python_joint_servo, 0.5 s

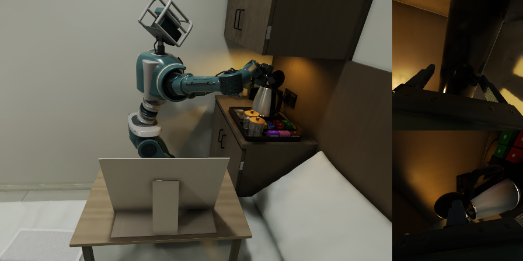R joints 123 64 -113 113 -123 39 144, 587 -246 1174, 88 24 -41, -39 -12 -91, 0. L joints 48 0 -11 58 -8 -16 16, 792 160 1035, 100 -9 -1, 9 100 1, 104. Torso joints 397. Base. Camera -287 -1289 1494, 35 82 -45, 93 -36 7
right.servo_j([2.144, 1.116, -1.975, 1.970, -2.140, 0.679, 2.512])
right.gripper.move(0.000)
left.servo_j([0.836, 0.003, -0.196, 1.007, -0.141, -0.275, 0.272])
left.gripper.move(0.104)
torso.move(0.397)
base.move(0.000, 0.000, 0.000)

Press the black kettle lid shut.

right.servo_j([2.106, 0.960, -1.956, 1.920, -2.228, 0.714, 2.669])
right.gripper.move(0.001)
left.servo_j([0.591, 0.061, -0.213, 1.446, -0.116, -0.463, 0.261])
torso.move(0.398)
